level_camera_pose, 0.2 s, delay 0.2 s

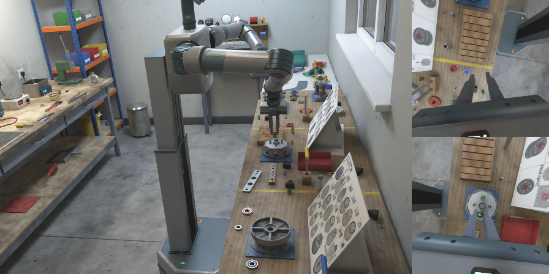R 272 807 1849, 4 98 20, 97 1 -24, 17. L 267 744 2232, -1 100 -1, -99 -1 -11, 33. Base. Camera 953, -4 40 92, 100 10 0
R568702712504598520597501476017 L567686808499600499401499489033 B500500500

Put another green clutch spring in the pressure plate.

R569703711504598520598500480008 L565690836500600500402500479033
